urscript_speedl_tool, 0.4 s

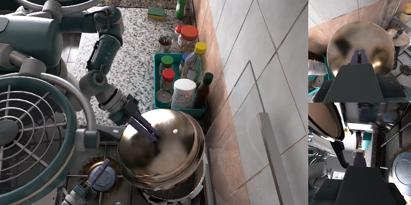R -124 877 306, 58 -9 81, 5 100 7, 0. L 31 666 319, 71 62 -34, -43 0 -90, 8. Camera 1016, 4 84 54, 100 -5 0

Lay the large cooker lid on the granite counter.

speedl(in_tool([0.000, 0.000, 0.000, 0.00, 0.00, 0.00]), a=5) # right
rq_move(254) # right
speedl(in_tool([-0.041, -0.083, -0.063, -0.23, 0.00, 0.18]), a=5) # left
rq_move(255) # left
